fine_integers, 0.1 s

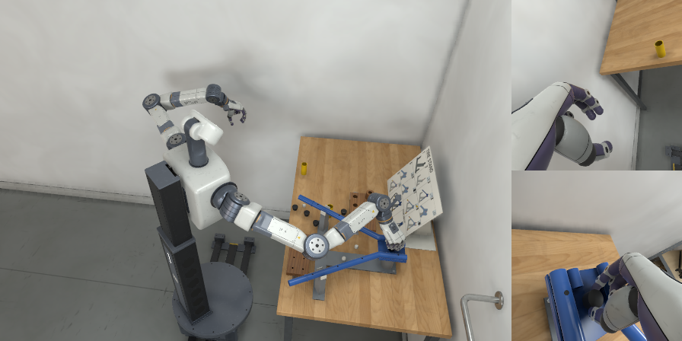R 579 -625 946, 2 1 -100, 1 -100 -1, 10, tips 7 30 123, 17 65 125, 7 45 62, -10 43 56, -22 42 51. L 439 321 1085, 0 0 -100, -99 15 0, 41, tips 15 -19 125, 23 -75 125, 7 -74 125, -10 -40 66, -21 -39 59. Base. Camera -468 -1176 2425, 40 59 -70, 81 -58 -3
57930,-62452,94578,-31329,-201,-342,999,721,2999,12323,1684,6479,12512,663,4517,6236,-1018,4303,5587,-2229,4177,5129,43941,32058,108532,20470,-23793,52,4053,1454,-1888,12455,2337,-7450,12503,657,-7432,12541,-1023,-3995,6635,-2142,-3918,5916,0,0,0

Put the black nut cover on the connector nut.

57702,-62484,94590,-31312,-104,-303,0,721,2899,12323,1684,6579,12512,661,4520,6226,-1026,4316,5546,-2194,4174,5143,43833,32091,108538,20473,-23798,67,4045,1458,-1892,12458,2340,-7445,12505,658,-7427,12544,-1032,-4003,6609,-2082,-3928,5933,3,3,3
